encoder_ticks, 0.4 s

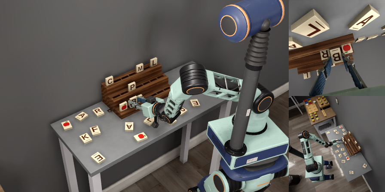R joints -99 55 -37 130 -133 45 21, 427 385 83, 89 28 -36, -30 95 0, 39. Torso joints 382. Base. Camera -923 831 1245, 74 -27 -62, -34 -94 0
923,2679,1631,3527,535,2556,2281,39,382,0,0,2048

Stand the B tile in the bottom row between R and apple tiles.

930,2692,1639,3519,536,2558,2283,30,382,0,0,2048
